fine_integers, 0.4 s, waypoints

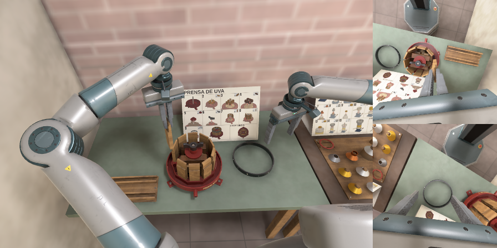R 546 -210 248, 0 0 -100, -24 97 0, 108. L 579 243 379, 0 1 -100, -22 97 1, 9. Base. Camera 30 228 925, 70 -7 -71, -15 -99 -5
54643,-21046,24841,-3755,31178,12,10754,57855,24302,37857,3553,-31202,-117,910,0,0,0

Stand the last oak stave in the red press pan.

54637,-20988,24842,-3755,31180,10,10754,57917,23455,24225,2912,-31322,38,10,-1,-3,1
